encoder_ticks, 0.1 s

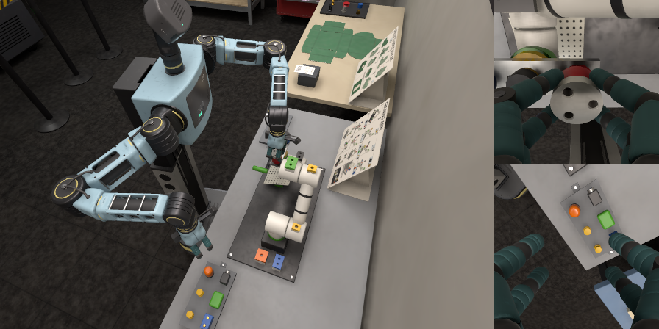R joints 98 131 -94 137 -92 95 -134, 220 -460 1074, 0 0 -100, 76 -64 0, 58, tips 18 -37 131, 19 37 131, -19 37 131, -19 -37 131. L joints 84 17 -98 100 -98 81 -17, 402 -6 990, 1 0 -100, -18 -98 0, 22, tips 19 19 130, 19 -19 130, -19 -21 130, -19 21 131. Torso joints 805. Base. Camera 486 -736 1896, -17 58 -80, 98 21 -6
3160,3540,981,3604,1003,3126,521,58,18,-37,131,19,37,131,-19,37,131,-19,-37,131,2998,2245,935,3185,930,2974,1859,22,19,19,130,19,-19,130,-19,-21,130,-19,21,131,805,0,0,2048

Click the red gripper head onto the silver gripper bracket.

3159,3540,981,3604,1003,3126,521,58,18,-38,131,19,37,131,-19,38,131,-19,-38,131,2997,2242,938,3178,937,2976,1854,6,18,1,123,20,8,117,-18,7,117,-18,-8,117,805,0,0,2048
